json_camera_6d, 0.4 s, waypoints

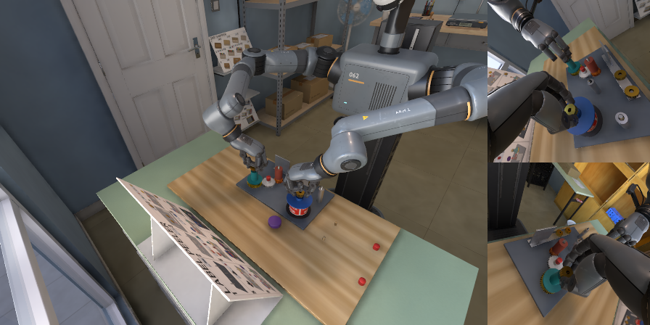R 35 11 854, 6 77 64, 95 15 -28, 18, tips 16 30 123, 25 64 124, 6 64 123, -13 41 65. L 174 88 740, 7 77 63, 86 27 -42, 19, tips 17 -29 123, 25 -65 125, 6 -64 125, -14 -43 56. Base. Camera 662, -6 -77 -64
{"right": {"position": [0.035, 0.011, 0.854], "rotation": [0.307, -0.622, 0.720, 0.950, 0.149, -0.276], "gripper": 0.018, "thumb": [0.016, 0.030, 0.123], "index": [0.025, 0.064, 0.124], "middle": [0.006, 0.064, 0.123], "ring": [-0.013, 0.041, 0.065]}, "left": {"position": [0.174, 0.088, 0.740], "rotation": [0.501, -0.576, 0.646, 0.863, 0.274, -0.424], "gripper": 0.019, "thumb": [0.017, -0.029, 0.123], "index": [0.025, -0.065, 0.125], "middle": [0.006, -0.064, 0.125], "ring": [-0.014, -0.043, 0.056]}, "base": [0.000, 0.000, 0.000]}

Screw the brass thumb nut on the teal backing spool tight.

{"right": {"position": [0.036, 0.010, 0.855], "rotation": [0.851, -0.376, 0.368, 0.522, 0.524, -0.673], "gripper": 0.003, "thumb": [0.020, 0.057, 0.112], "index": [0.024, 0.050, 0.119], "middle": [0.006, 0.051, 0.118], "ring": [-0.013, 0.041, 0.060]}, "left": {"position": [0.173, 0.089, 0.740], "rotation": [0.956, -0.229, 0.184, 0.286, 0.588, -0.757], "gripper": 0.004, "thumb": [0.018, -0.044, 0.119], "index": [0.024, -0.058, 0.123], "middle": [0.006, -0.056, 0.122], "ring": [-0.013, -0.042, 0.056]}, "base": [0.000, 0.000, 0.000]}
